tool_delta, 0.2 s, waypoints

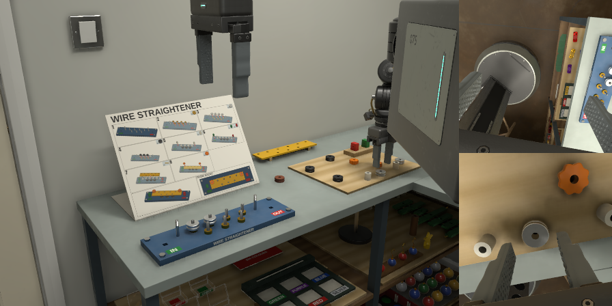R 477 500 1292, 0 100 0, 83 0 56, 46. L -14 112 630, 0 100 1, -43 0 90, 110. Base. Camera 554, -1 33 94, 100 3 0

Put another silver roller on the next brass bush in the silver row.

R500500522500500500500 L500500500 B500500500
